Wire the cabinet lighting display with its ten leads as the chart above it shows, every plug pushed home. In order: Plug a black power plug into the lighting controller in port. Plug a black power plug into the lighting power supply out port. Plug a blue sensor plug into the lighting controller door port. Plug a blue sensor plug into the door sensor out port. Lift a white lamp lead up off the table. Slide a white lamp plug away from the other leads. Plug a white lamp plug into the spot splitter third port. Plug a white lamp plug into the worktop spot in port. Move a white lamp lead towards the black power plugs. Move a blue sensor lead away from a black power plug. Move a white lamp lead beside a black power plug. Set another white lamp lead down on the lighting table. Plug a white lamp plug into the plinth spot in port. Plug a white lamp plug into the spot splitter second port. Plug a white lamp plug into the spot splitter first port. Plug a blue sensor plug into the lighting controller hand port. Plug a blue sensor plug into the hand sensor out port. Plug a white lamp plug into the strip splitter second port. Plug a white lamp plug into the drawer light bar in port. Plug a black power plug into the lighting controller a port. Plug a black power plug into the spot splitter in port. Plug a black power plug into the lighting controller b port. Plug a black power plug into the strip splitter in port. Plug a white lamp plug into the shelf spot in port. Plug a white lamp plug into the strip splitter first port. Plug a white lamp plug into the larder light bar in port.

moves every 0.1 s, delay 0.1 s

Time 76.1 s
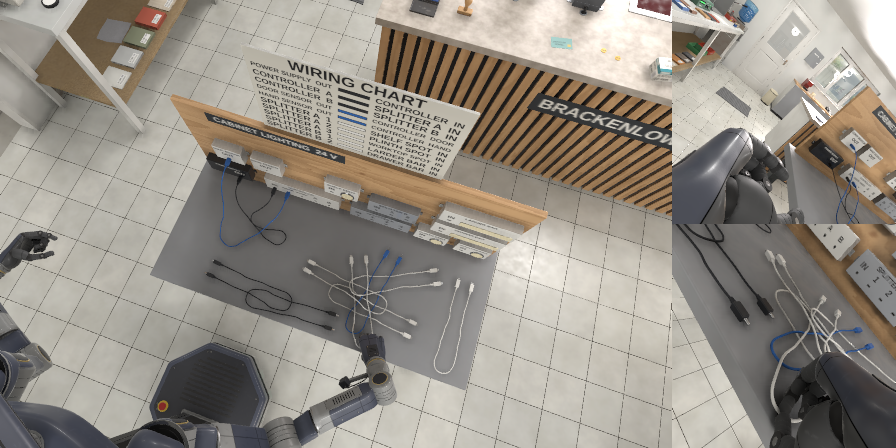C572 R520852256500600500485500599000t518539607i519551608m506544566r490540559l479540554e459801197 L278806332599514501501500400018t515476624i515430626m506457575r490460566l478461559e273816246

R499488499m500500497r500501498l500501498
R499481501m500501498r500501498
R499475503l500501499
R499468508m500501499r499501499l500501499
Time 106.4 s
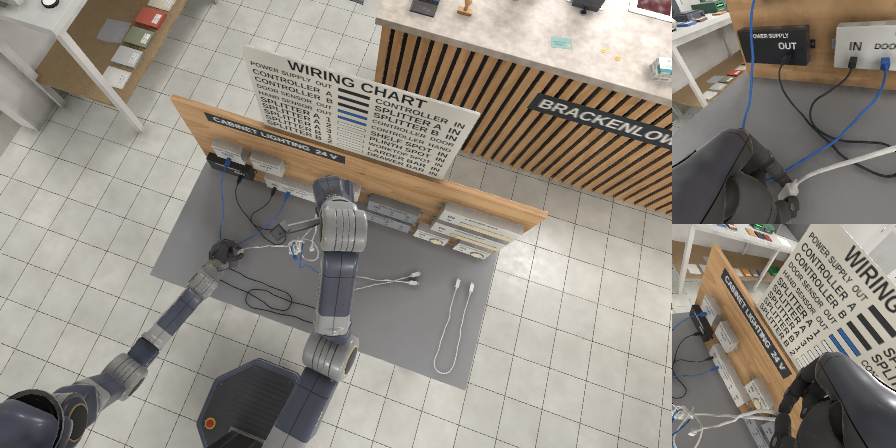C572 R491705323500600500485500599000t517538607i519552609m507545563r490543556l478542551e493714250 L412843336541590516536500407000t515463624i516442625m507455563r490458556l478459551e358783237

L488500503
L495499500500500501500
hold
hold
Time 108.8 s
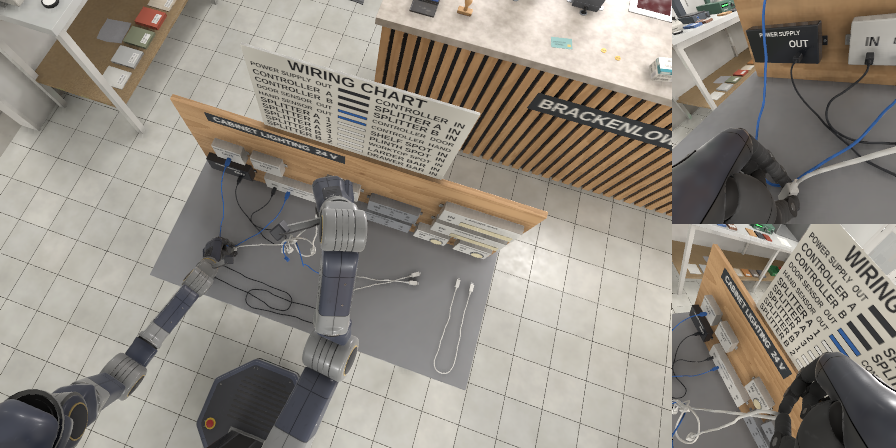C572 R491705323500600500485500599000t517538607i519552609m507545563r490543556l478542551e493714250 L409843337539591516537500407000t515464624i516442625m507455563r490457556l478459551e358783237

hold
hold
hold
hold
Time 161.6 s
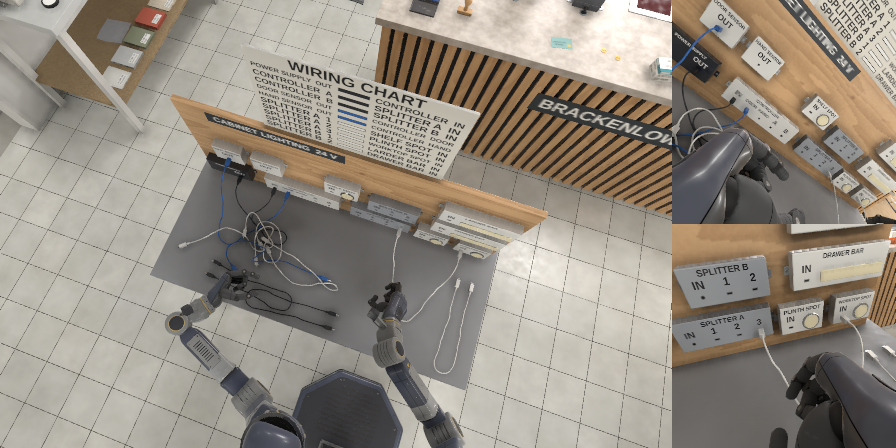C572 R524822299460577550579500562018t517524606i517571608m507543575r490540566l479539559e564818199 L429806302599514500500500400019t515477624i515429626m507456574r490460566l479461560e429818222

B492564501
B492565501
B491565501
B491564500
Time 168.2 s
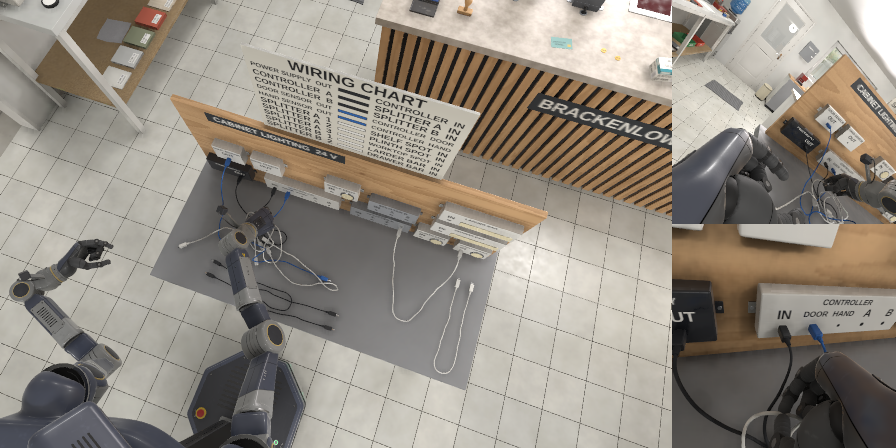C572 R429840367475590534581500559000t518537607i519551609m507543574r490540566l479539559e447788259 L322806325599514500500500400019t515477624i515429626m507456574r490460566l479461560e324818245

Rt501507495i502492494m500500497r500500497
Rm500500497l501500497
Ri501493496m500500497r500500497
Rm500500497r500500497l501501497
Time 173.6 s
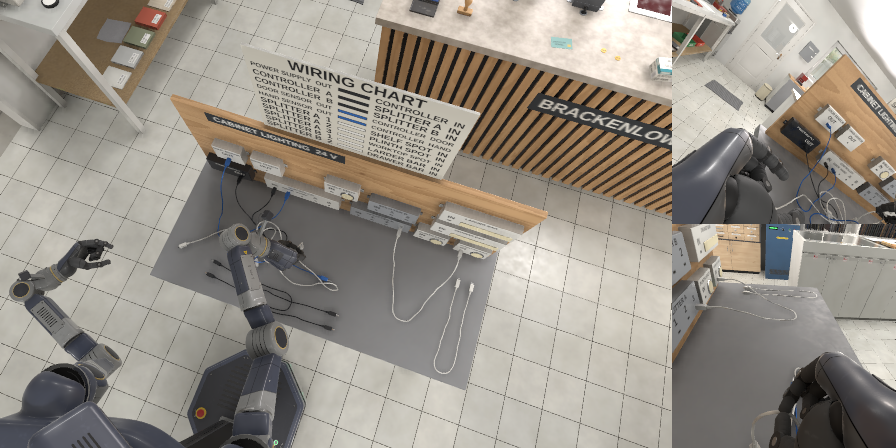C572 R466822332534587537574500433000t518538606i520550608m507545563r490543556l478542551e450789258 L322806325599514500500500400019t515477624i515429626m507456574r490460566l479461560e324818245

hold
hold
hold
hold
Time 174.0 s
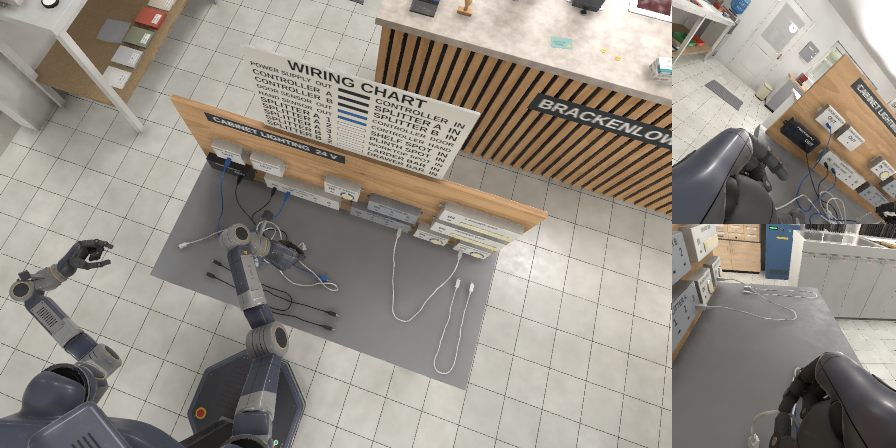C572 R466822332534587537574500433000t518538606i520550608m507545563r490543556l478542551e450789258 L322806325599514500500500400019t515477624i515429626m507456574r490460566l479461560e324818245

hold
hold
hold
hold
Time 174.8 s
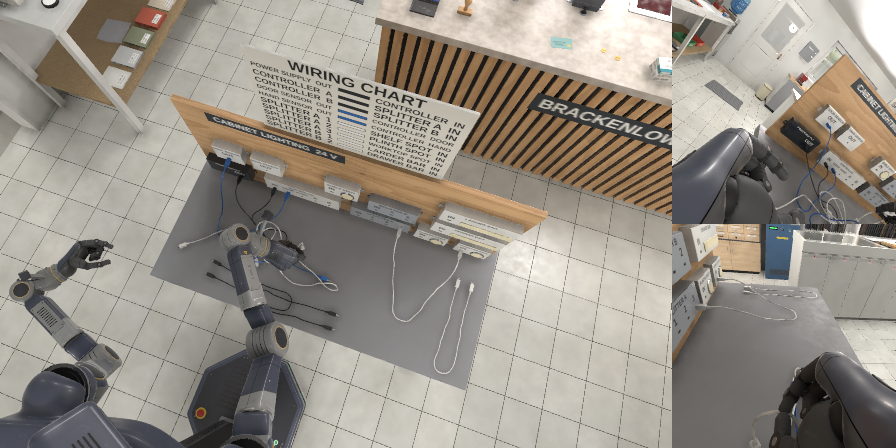C572 R466822332534587537574500433000t518538606i520550608m507545563r490543556l478542551e450789258 L322806325599514500500500400019t515477624i515429626m507456574r490460566l479461560e324818245

hold
hold
hold
hold
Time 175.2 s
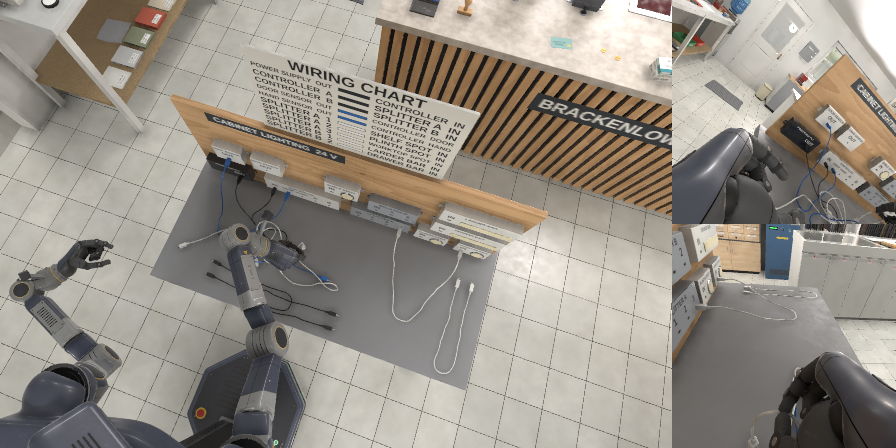C572 R466822332534587537574500433000t518538606i520550608m507545563r490543556l478542551e450789258 L322806325599514500500500400019t515477624i515429626m507456574r490460566l479461560e324818245

hold
hold
hold
hold
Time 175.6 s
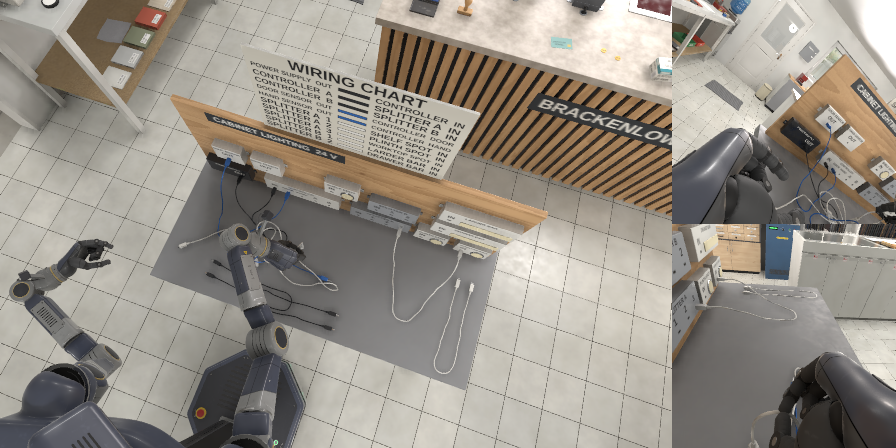C572 R466822332534587537574500433000t518538606i520550608m507545563r490543556l478542551e450789258 L322806325599514500500500400019t515477624i515429626m507456574r490460566l479461560e324818245

hold
hold
hold
hold
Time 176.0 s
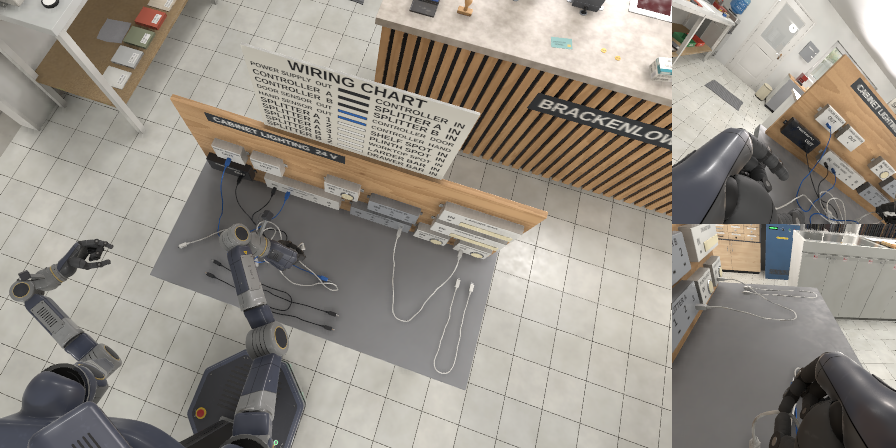C572 R466822332534587537574500433000t518538606i520550608m507545563r490543556l478542551e450789258 L322806325599514500500500400019t515477624i515429626m507456574r490460566l479461560e324818245

hold
hold
hold
hold
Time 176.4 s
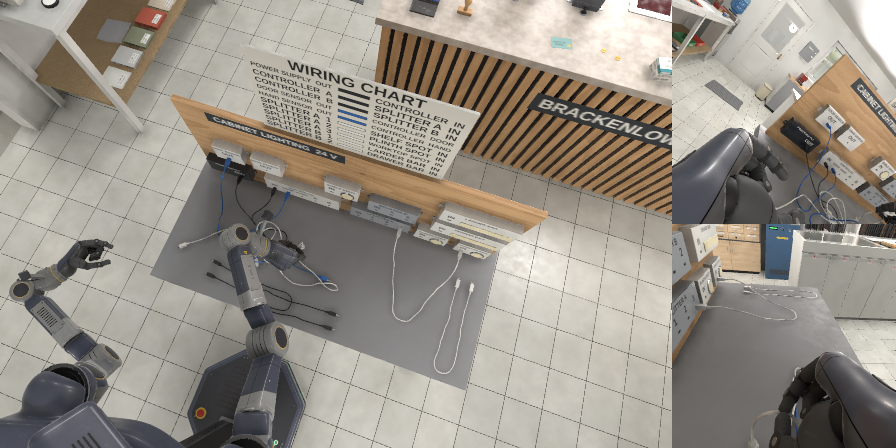C572 R466822332534587537574500433000t518538606i520550608m507545563r490543556l478542551e450789258 L322806325599514500500500400019t515477624i515429626m507456574r490460566l479461560e324818245

hold
hold
hold
hold
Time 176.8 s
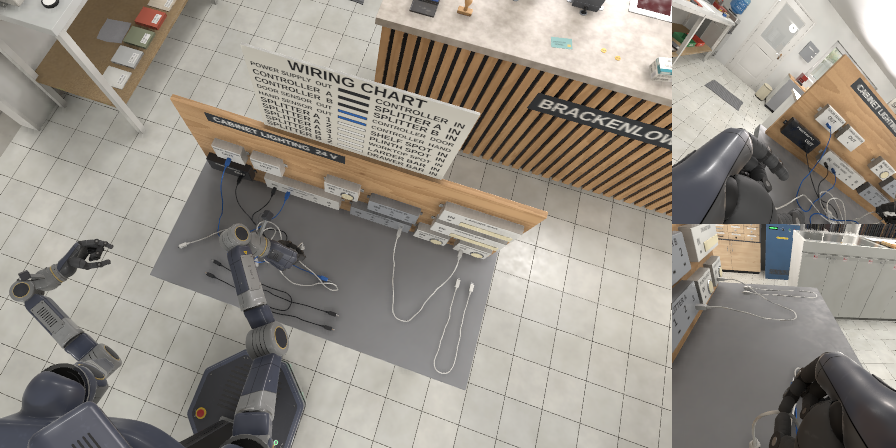C572 R466822332534587537574500433000t518538606i520550608m507545563r490543556l478542551e450789258 L322806325599514500500500400019t515477624i515429626m507456574r490460566l479461560e324818245

hold
hold
hold
hold
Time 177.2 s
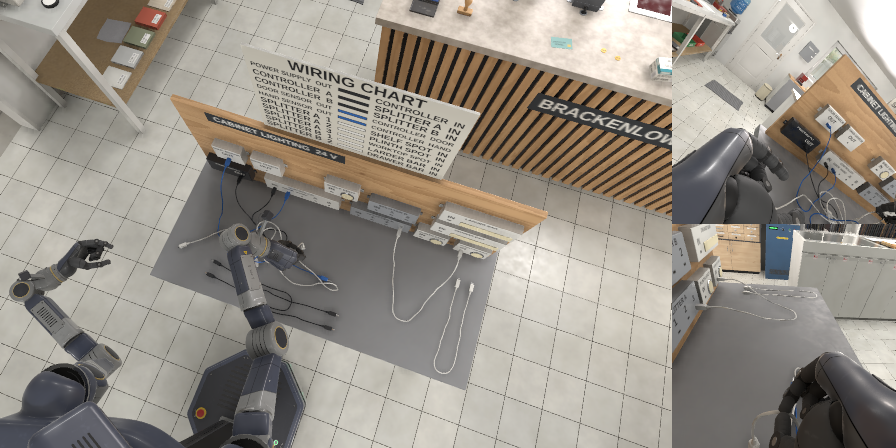C572 R466822332534587537574500433000t518538606i520550608m507545563r490543556l478542551e450789258 L322806325599514500500500400019t515477624i515429626m507456574r490460566l479461560e324818245

hold
hold
hold
hold
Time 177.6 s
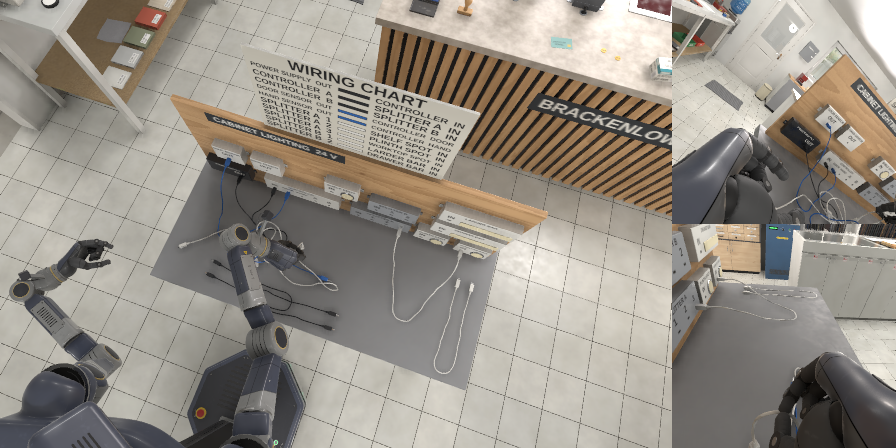C572 R466822332534587537574500433000t518538606i520550608m507545563r490543556l478542551e450789258 L322806325599514500500500400019t515477624i515429626m507456574r490460566l479461560e324818245

hold
hold
hold
hold
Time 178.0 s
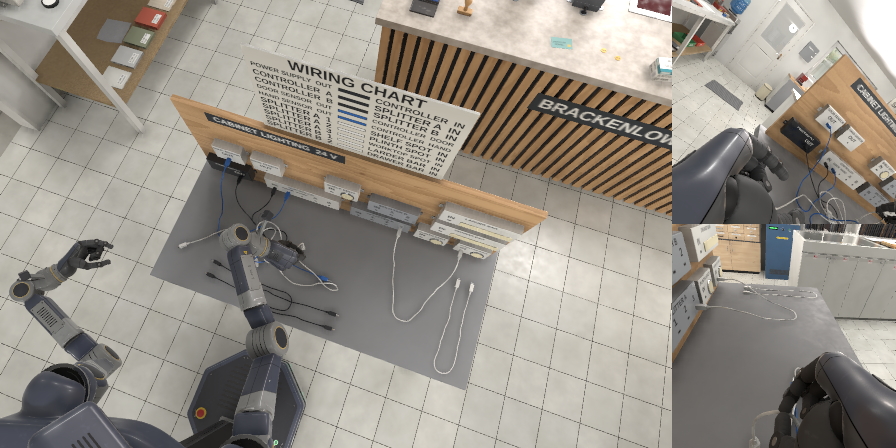C572 R466822332534587537574500433000t518538606i520550608m507545563r490543556l478542551e450789258 L322806325599514500500500400019t515477624i515429626m507456574r490460566l479461560e324818245

hold
hold
hold
hold
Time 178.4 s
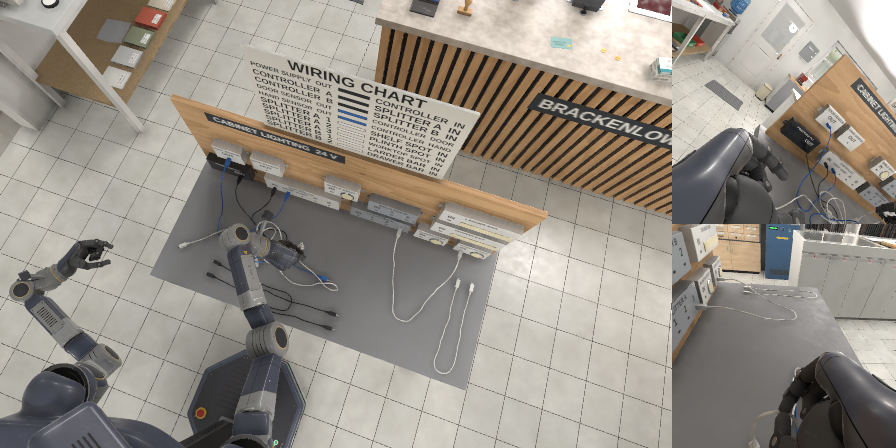C572 R466822332534587537574500433000t518538606i520550608m507545563r490543556l478542551e450789258 L322806325599514500500500400019t515477624i515429626m507456574r490460566l479461560e324818245

Lt500504501i500495501
Lt499514502i499484502
Lt500526501i500472500
Lt500530498i500471497
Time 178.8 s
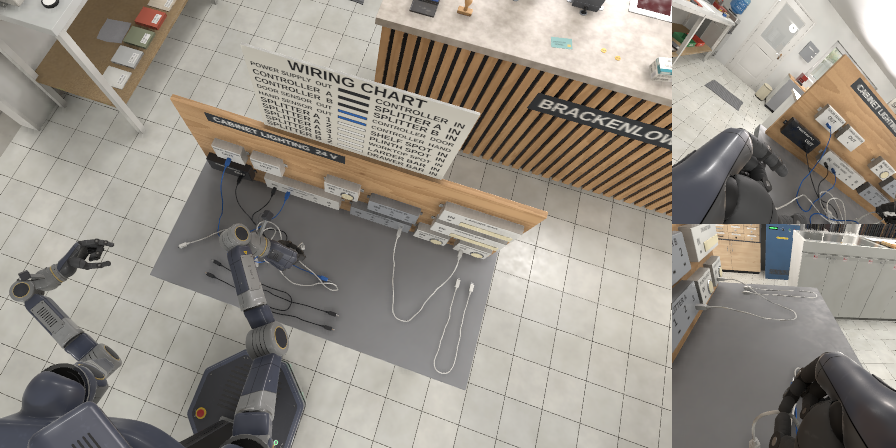C572 R466822332534587537574500433000t518538606i520550608m507545563r490543556l478542551e450789258 L322806325599514500500500400040t515490626i514413628m507456574r490460566l479461560e324818245

Lt501523497i501481496
Lt500512497
hold
hold
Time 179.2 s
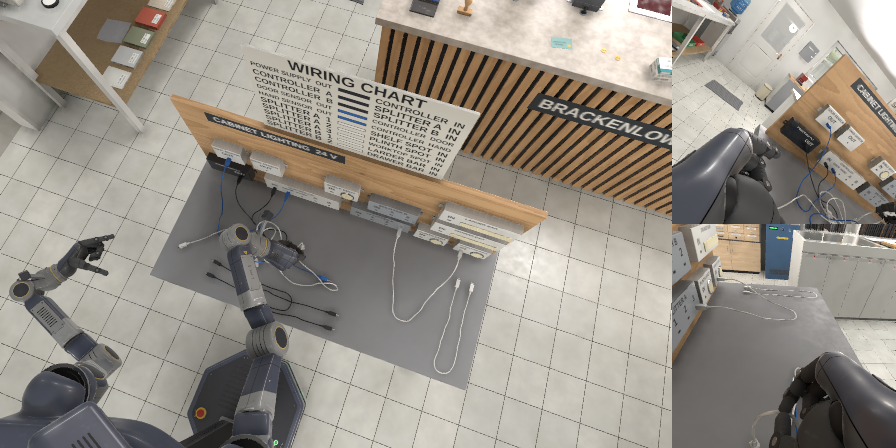C572 R466822332534587537574500433000t518538606i520550608m507545563r490543556l478542551e450789258 L322806325599514500500500400070t515512623i515397625m507456574r490460566l479461560e324818245

hold
hold
hold
L512502500500504505500t500488502i500507501
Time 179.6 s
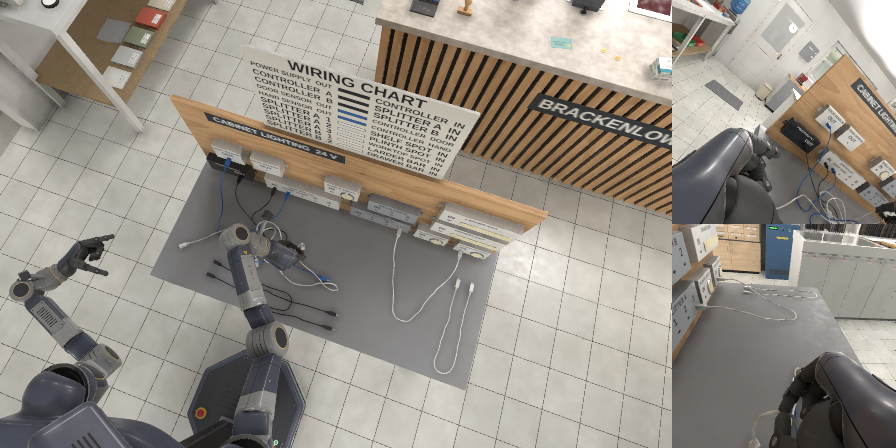C572 R466822332534587537574500433000t518538606i520550608m507545563r490543556l478542551e450789258 L322806325599514500500500400071t515512623i515397625m507456574r490460566l479461560e324818245

L523505501501509511500t500484500i500512501
L528506501501511513500t500485499i500511501
L529506501501512514500t500490494i500506499
L530507502502512514500t501489487i500507491
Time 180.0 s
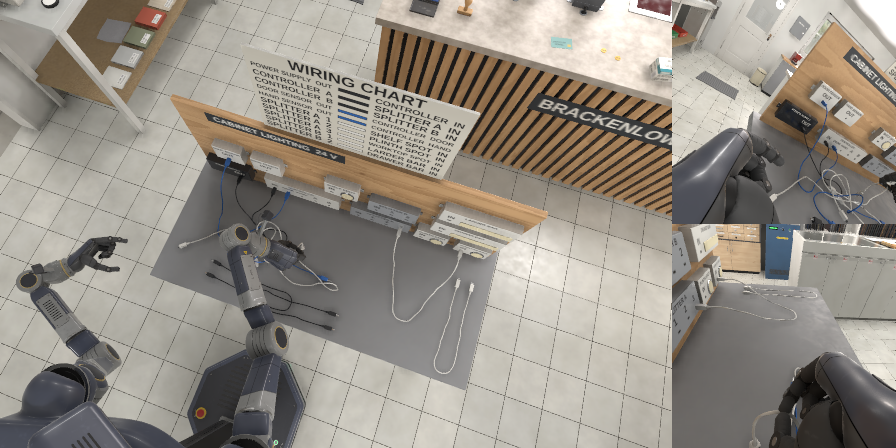C572 R466822332534587537574500433000t518538606i520550608m507545563r490543556l478542551e450789258 L333810325594532486485500401047t515495622i515410626m507456574r490460566l479461560e323817247

L530507502503511514500t501489484i500509486
L530507501504511514500t501489488i501510483
L530506501504511514500t501488494i501509489
L530506501505511513500t501490498i501510495
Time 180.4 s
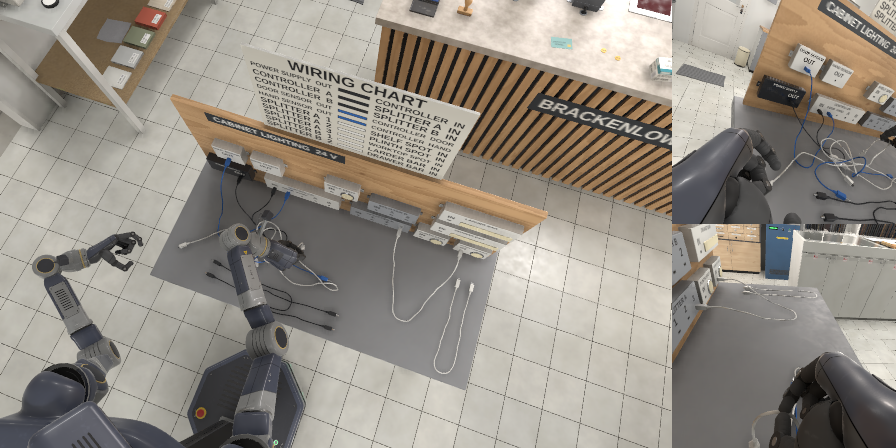C572 R466822332534587537574500433000t518538606i520550608m507545563r490543556l478542551e450789258 L345814326581552472468500405026t517481607i516422609m507456574r490460566l479461560e324816250

L530507501505512513500t501488499i501510499
L530507500506512513500t501493500i502512500
L530507500507511512500t500496500i501505500
L531507500507511512500t500499500i501505500e499497507
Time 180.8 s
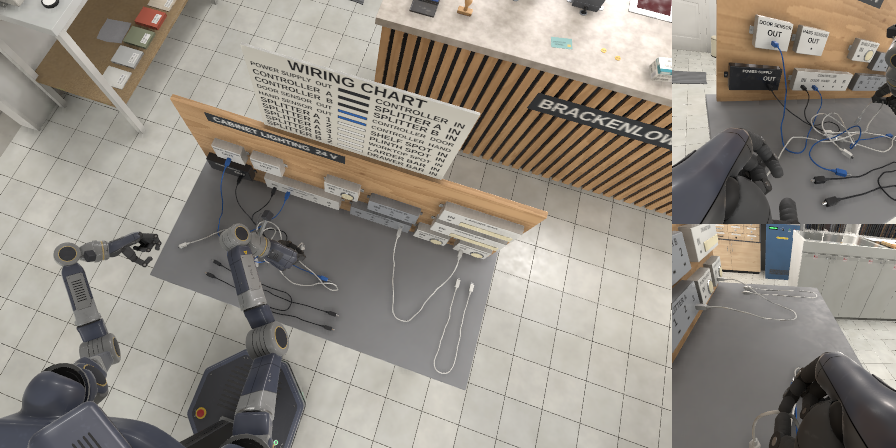C572 R466822332534587537574500433000t518538606i520550608m507545563r490543556l478542551e450789258 L358818327564569465451500413009t518470607i518435608m507456574r490460566l479461560e325816253

L531507500507511512500t499504499i500502499
L530507500508511511500t500499497i501509496m500500498r500500498l500499498
L531508500509512511500t500498500i500502500m500500501r499500500l501500500
L531508500509512511500
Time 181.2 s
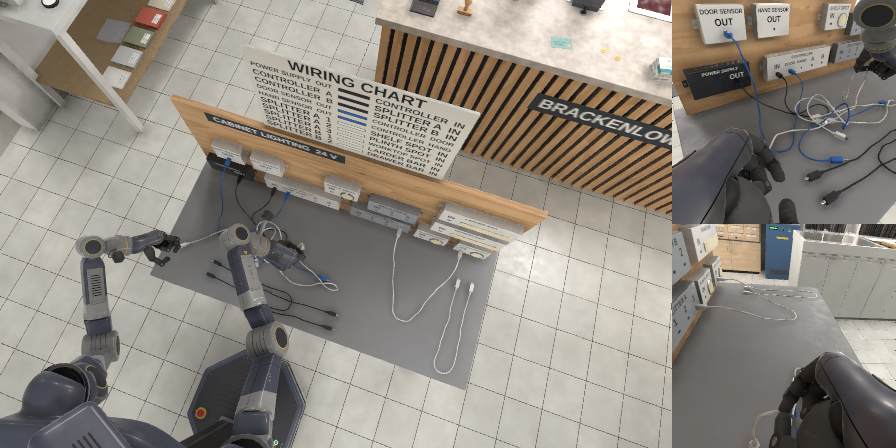C572 R466822332534587537574500433000t518538606i520550608m507545563r490543556l478542551e450789258 L370823327544583464437500423006t517470605i518441606m507456573r490460565l479461558e325814257

L530508499509511510500t500498500i500501500m500500501r500500501l500500501
L530508499510511509500t500499500i499499500
L530509498511511509500i500499500
L530509498511511509500
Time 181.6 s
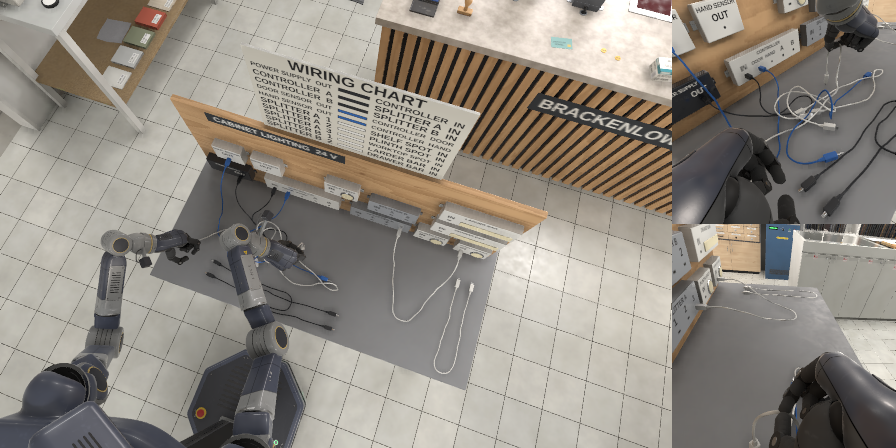C572 R466822332534587537574500433000t518538606i520550608m507545563r490543556l478542551e450789258 L383827328525592471424500435005t517468606i518439607m507456574r490460566l478461559e328814261

L530509498511511509500
L529510499512511508500
L529511498512512507500
L528513497512512507500
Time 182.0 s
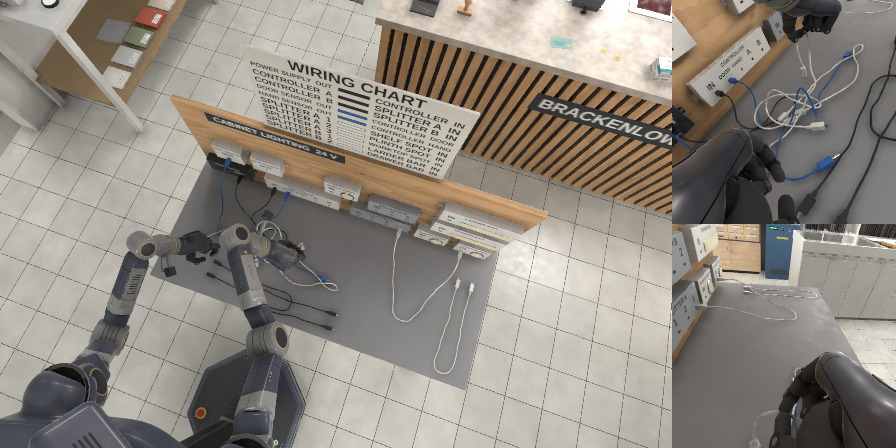C572 R466822332534587537574500433000t518538606i520550608m507545563r490543556l478542551e450789258 L395832328509598485414500450006t517468606i518438607m507456574r490460566l478461559e331813264

L524516498512511506500e504500503
L516519498510508504500e502502498
L508518498507506503500
L503511498504503501500
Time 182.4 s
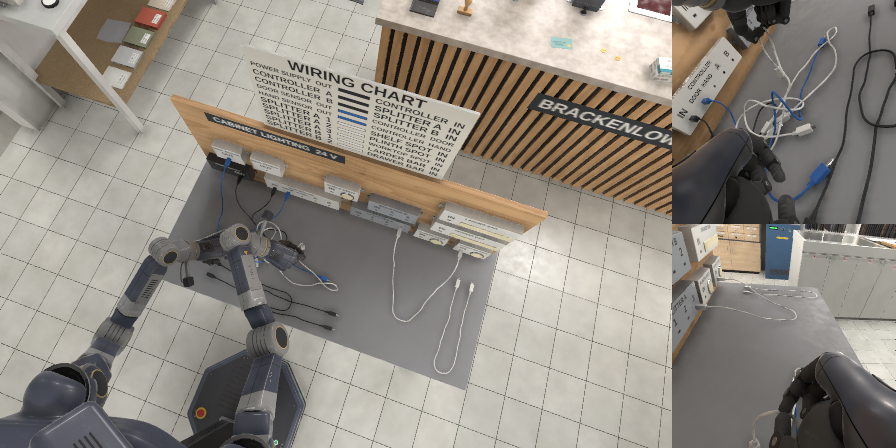C572 R466822332533587537574500433000t518538606i520550608m507545563r490543556l478542551e450789258 L402840328500600499408499462006t517468606i518438607m507456574r490460566l478461559e332814264

hold
hold
L500499499
hold
hold
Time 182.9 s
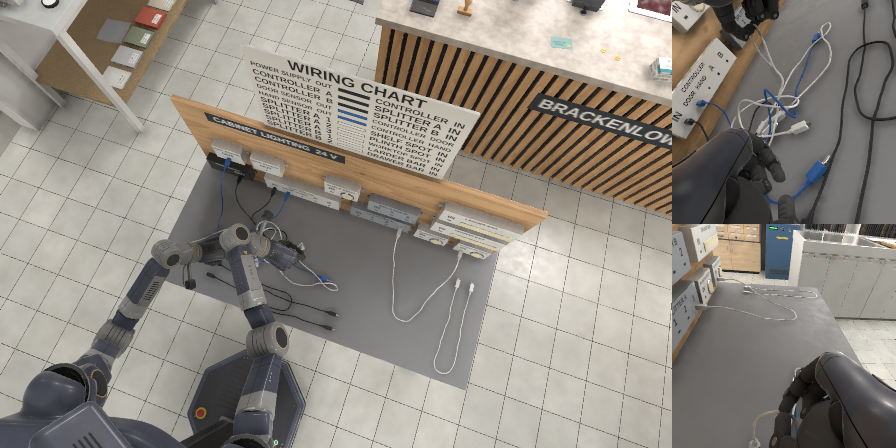C572 R466822332533587537574500433000t518538606i520550608m507545563r490543556l478542551e450789258 L402841328500600500407500462006t517468606i518438607m507456574r490460566l478461559e333814263

L501499498
L502499498
hold
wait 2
L500505506500508501500
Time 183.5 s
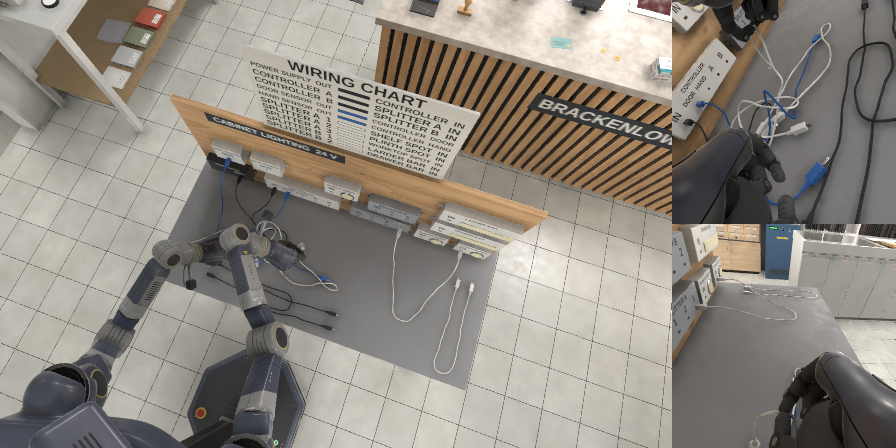C572 R466822332533587537574500433000t518538606i520550608m507545563r490543556l478542551e450789258 L403841328500600500407500462006t517468606i518438607m507456574r490460566l478461559e333814263

L499511514500515501500
L499513517500518500500
L499513515500517499500
L500514509501513499500
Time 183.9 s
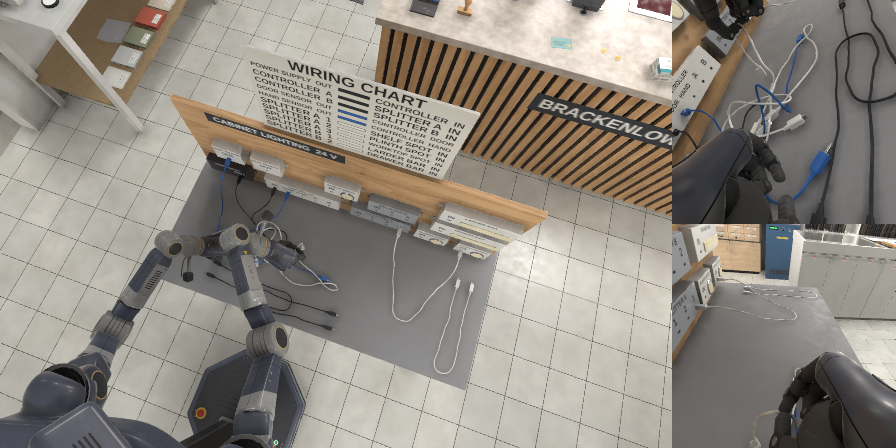C572 R466822332533587537574500433000t518538606i520550608m507545563r490543556l478542551e450789258 L402846334500600499401499483006t517468606i518438607m507456574r490460566l478461559e333809272

L500514504501509500500
L500510500
L500505499500501500500
hold
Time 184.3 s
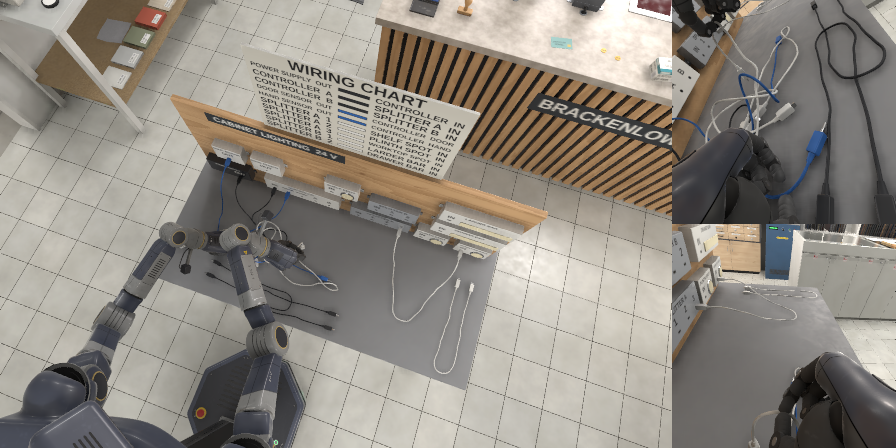C572 R466822332534587537574500433000t518538606i520550608m507545563r490543556l478542551e450789258 L402852336500600500400500494006t517468606i518438607m507456574r490460566l478461559e334808274

hold
Lt500496500i500504500
Lt500495500
Li500505500
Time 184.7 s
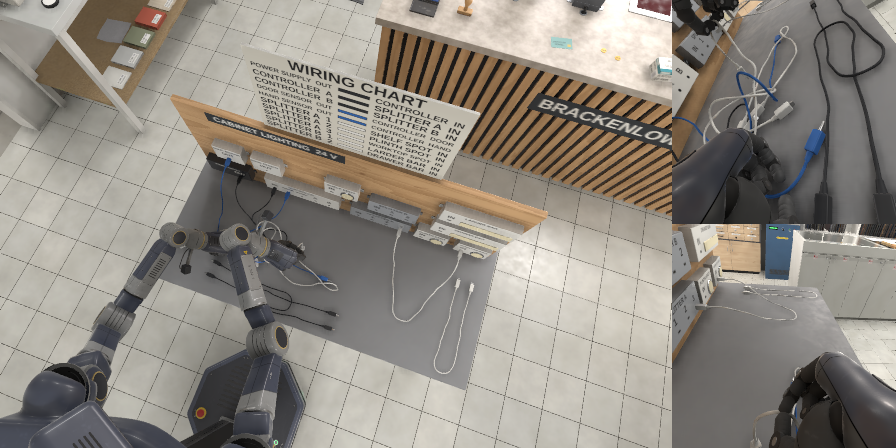C572 R466822332533587537574500433000t518538606i520550608m507545563r490543556l478542551e450789258 L402852336500600500400500495003t517466606i518440608m507456574r490460566l478461559e334808274

Li500505500
hold
Lt500499500i500505500
Lt500498500i500504500
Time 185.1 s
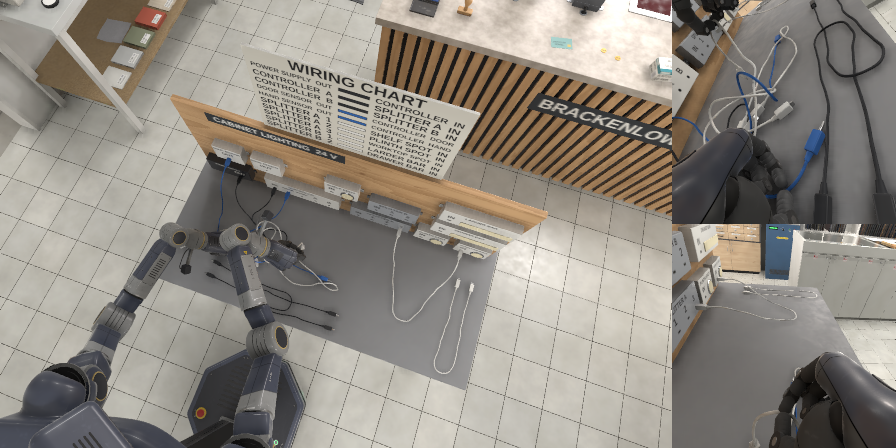C572 R466822332533587537574500433000t518538606i520550608m507545563r490543556l478542551e450789258 L402852336500600500400500494000t517463606i519445608m507456574r490460566l478461559e334808274

hold
Lt500497500i500502500
Lt500496500i501505499
Lt500496500
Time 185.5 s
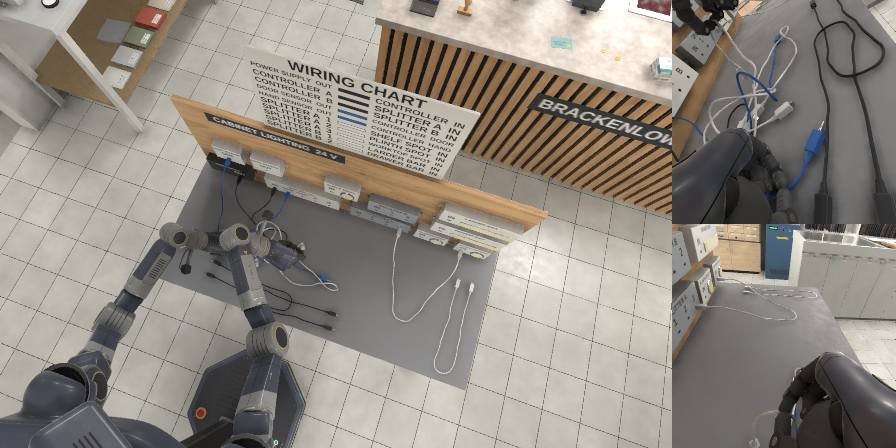C572 R466822332533587537574500433000t518538606i520550608m507545563r490543556l478542551e450789258 L402852336500600500400500494000t517461606i519448608m507456574r490460566l478461559e334808274

L500500499t500495500
Lt500498499i500503498
Lt501495497i501505496m500500498r500500498l501500499
Lt501494496i501507495l501500498
